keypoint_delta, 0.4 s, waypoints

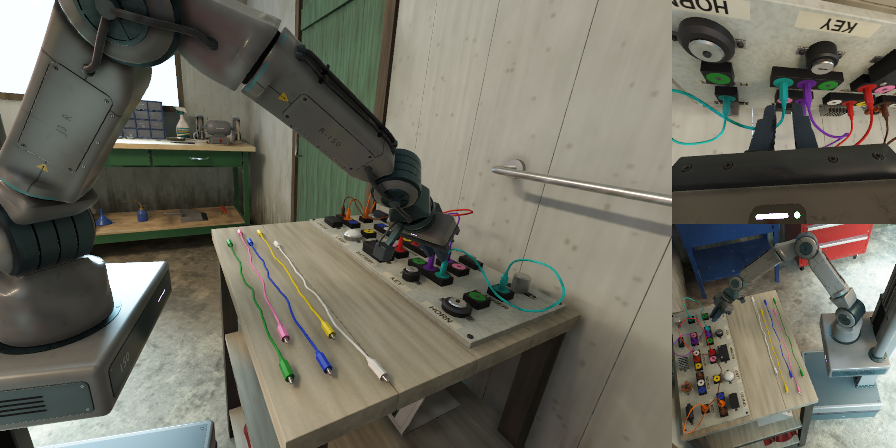R 214 226 547, 54 70 47, -68 2 73, 18. Base. Camera 318, 2 31 95, 100 -7 0

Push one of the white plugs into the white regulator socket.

R486456490479529468470541456 B500500500
